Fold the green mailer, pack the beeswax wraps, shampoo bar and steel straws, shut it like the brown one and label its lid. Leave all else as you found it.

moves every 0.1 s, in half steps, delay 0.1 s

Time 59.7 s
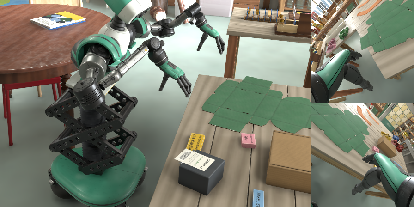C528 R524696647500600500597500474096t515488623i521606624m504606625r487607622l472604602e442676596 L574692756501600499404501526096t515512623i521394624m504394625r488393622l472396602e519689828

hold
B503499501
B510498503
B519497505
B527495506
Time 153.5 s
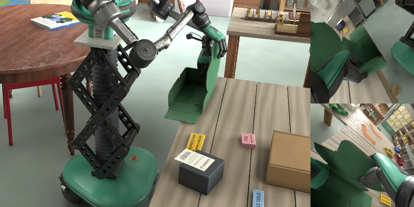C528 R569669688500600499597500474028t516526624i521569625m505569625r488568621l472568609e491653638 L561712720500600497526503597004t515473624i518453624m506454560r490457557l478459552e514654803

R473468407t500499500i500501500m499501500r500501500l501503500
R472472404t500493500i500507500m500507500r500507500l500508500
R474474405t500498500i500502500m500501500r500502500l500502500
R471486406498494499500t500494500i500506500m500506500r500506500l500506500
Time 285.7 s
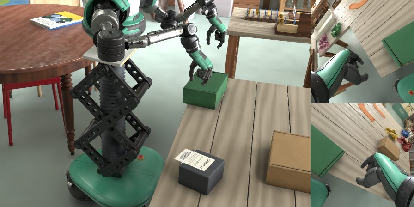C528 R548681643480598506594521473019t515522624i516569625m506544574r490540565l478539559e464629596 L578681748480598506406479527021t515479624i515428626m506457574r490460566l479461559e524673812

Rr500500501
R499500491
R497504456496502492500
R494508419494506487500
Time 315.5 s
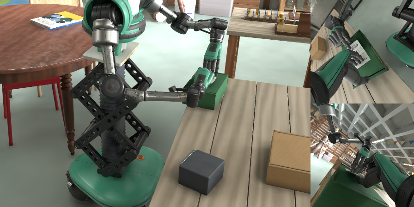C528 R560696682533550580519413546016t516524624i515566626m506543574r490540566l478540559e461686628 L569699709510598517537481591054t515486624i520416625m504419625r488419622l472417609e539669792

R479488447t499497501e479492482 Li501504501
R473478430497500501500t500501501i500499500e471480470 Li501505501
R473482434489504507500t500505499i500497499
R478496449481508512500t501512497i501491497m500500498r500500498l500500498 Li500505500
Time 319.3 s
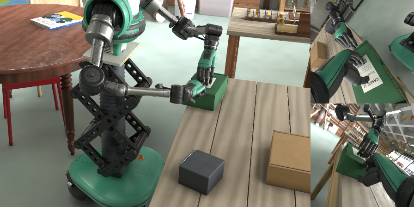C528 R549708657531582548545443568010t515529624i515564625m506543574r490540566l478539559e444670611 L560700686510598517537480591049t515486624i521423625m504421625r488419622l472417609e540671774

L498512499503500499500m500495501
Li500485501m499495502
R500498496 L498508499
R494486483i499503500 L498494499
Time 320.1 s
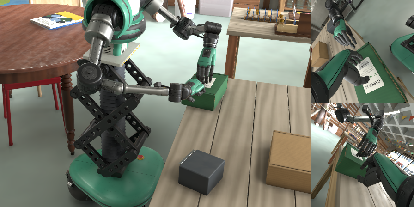C528 R547703652531582548545443568011t515529624i515566626m506543574r490540566l478539559e441666608 L559696686510598518532479592060t515486624i521407626m503416627r488419622l472417609e541670774

R483470487 L518484560502462501500i500509499m500502499
R484472485i500502500 L519484558502462501500i500504499
R485472484t500498500i500502500 L519484556501462503500m500501500
R485472484t500494500i500505500 L521484557501462503500
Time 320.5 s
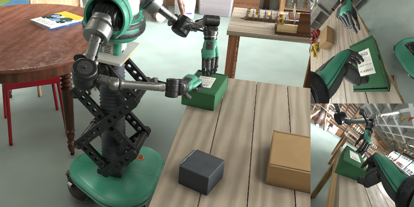C528 R543697649531582548545443568018t515524624i515570626m506543574r490540566l478539559e437661606 L563692699504598520506479598052t515486624i521419625m504419625r488419622l472417609e539671786

R484472485 L523484558501462503500
R484472485 L523484558502462501500
R483472487e484486498 L523484558502462501500
R484472485t500494500i500506500 L525484559501462503500
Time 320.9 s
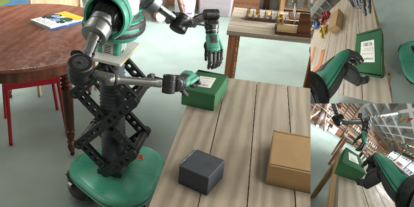C528 R540691646531582548545443568025t515519624i515575626m506543574r490540566l478539559e434656604 L567689711497598521479479596052t515486624i521420625m504420626r488419622l472417609e537670795

R484472485t500498500i500502500 L525484559501462503500
R484472485t500494500i500506500 L523486558501462503500
R484472485t500498500i500502500 L521486557501462503500
R485472484t500493500i500507500 L521484557501462503500
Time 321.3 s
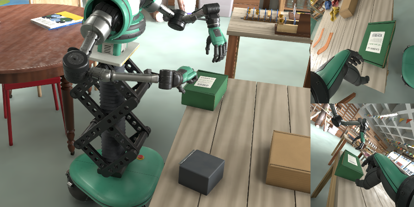C528 R537685643531582548545443568031t515515624i515579626m506543574r490540566l478539559e431653604 L572686723490598519454478586052t515486624i521420625m504420626r488419622l472417609e534668804

R484474485 L519484558502462501500
R490484492 L516484559502462501500
R496494499 L514484559500464500500
L512484560501464498500
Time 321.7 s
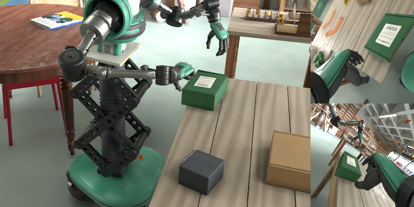C528 R534680640531582548545443568041t515508624i515585626m506543574r490540566l478539559e428652605 L576682736483597515432477570052t515486624i521420625m504420626r488419622l472417609e531666812

L507484560503462499500
L505484560503462499500
L504484559501462498500
L501486560501462498500
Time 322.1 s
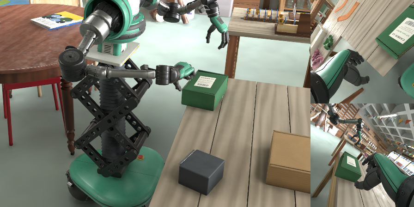C528 R534680640531582548545443568042t515508624i515586626m506543574r490540566l478539559e428652605 L578679748481598511415478548052t515486624i521420625m504420626r488419622l472417609e526663820

L500486556501466498500
L499490536501478498500
hold
hold
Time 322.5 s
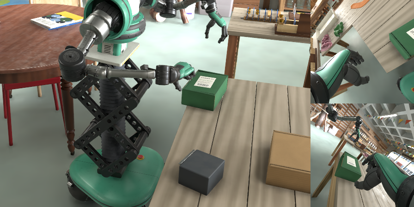C528 R534680640531582548545443568042t515508624i515586626m506543574r490540566l478539559e428652605 L578676759480598506406479527052t515486624i521420625m504420626r488419622l472417609e521659827

hold
hold
hold
hold
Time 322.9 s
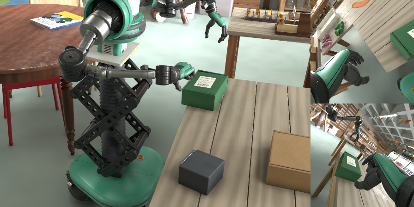C528 R534680640531582548545443568042t515508624i515586626m506543574r490540566l478539559e428652604 L578676759480598506406479527052t515486624i521420625m504420626r488419622l472417609e521659827

hold
hold
hold
hold
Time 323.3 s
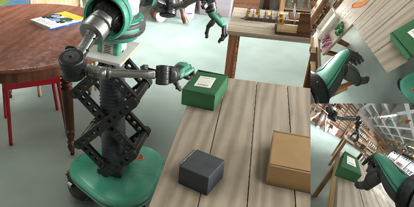C528 R534680640531582548545443568042t515508624i515586626m506543574r490540566l478539559e428652605 L578676759480598506406479527052t515486624i521420625m504420626r488419622l472417609e521659827

hold
hold
hold
hold
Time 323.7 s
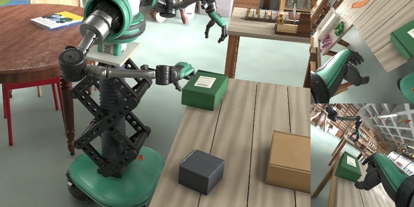C528 R534680640531582548545443568042t515508624i515586626m506543574r490540566l478539559e428652605 L578676759480598506406479527052t515486624i521420625m504420626r488419622l472417609e521659827

done
